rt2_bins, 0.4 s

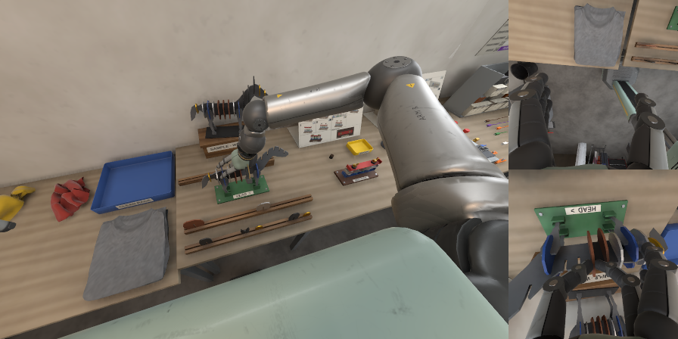R 543 -82 197, 33 13 -94, -2 99 13, 0, tips 0 -8 144, 23 78 145, 0 8 146, -23 82 144. L 340 446 460, 0 0 -100, 0 -100 0, 126, tips 0 76 145, 23 -74 147, 0 -74 147, -23 -74 147. Base. Head -16 53. Camera 125 -19 753, 57 -17 -80, -28 -96 0

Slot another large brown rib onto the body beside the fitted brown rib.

0 128 129 126 128 128 128 255 128 116 133 128 128 128 128 145 137 128 128 128 128 128 128 128 128 128 0 128 128 128 128 128 128 128 128 128 128 128 128 128 128 128 128 128
